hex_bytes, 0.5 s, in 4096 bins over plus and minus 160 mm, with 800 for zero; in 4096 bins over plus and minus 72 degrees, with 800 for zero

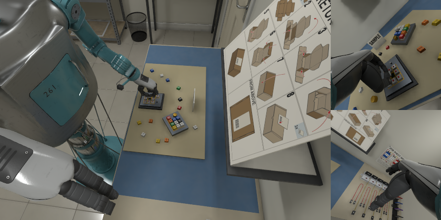R -142 289 69, 0 100 0, 95 0 -32, 96, tips 15 -12 123, 21 106 124, 4 106 125. L -103 771 609, 0 100 0, -100 0 5, 0, tips 17 -38 106, 19 -52 108, 6 -44 68. Base. Camera 818, -3 83 56, 100 3 0

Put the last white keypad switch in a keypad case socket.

80080080080080080000080080080080080080080080080082280087E8008007D5FFF800800800800800800800800800800800800
